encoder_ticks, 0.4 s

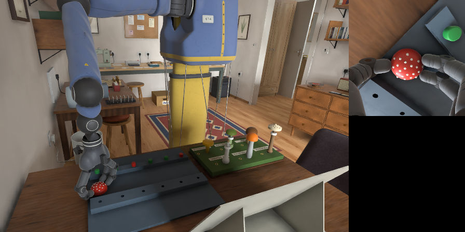R joints 80 67 -120 77 -50 4 -30, 645 -736 764, 0 1 -100, -68 74 0, 49, tips 0 -37 162, 15 34 160, -15 34 160. Torso joints 854. Base. Camera 1310 -721 1293, -86 35 -36, 37 93 3
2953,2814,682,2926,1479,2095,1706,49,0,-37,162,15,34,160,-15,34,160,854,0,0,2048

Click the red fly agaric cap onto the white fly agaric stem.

2964,2822,686,2939,1465,2091,1706,32,0,-28,158,15,26,158,-15,26,158,854,0,0,2048
